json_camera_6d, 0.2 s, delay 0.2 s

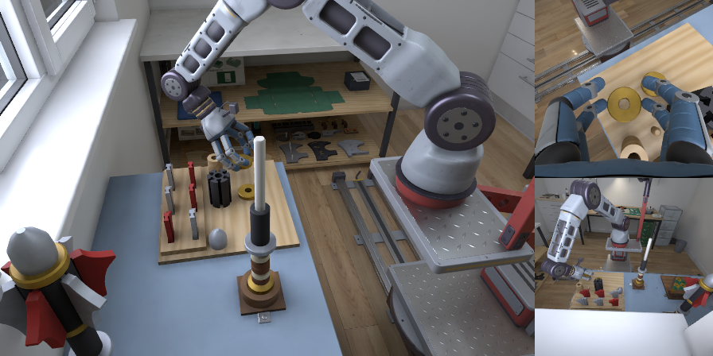R -59 -58 1029, 62 73 28, -36 59 -72, 51, tips 18 -34 147, 18 33 147, -18 35 147, -18 -34 147. Base. Camera 686, 1 -78 -63
{"arm": {"position": [-0.059, -0.058, 1.029], "rotation": [0.694, -0.344, -0.632, -0.365, 0.589, -0.721], "gripper": 0.051, "thumb": [0.018, -0.034, 0.147], "index": [0.018, 0.033, 0.147], "middle": [-0.018, 0.035, 0.147], "ring": [-0.018, -0.034, 0.147]}, "base": [0.000, 0.000, 0.000]}

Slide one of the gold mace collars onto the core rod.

{"arm": {"position": [-0.059, -0.062, 1.026], "rotation": [0.691, -0.345, -0.635, -0.367, 0.589, -0.720], "gripper": 0.051, "thumb": [0.018, -0.034, 0.147], "index": [0.018, 0.034, 0.147], "middle": [-0.018, 0.032, 0.147], "ring": [-0.018, -0.033, 0.147]}, "base": [0.000, 0.000, 0.000]}
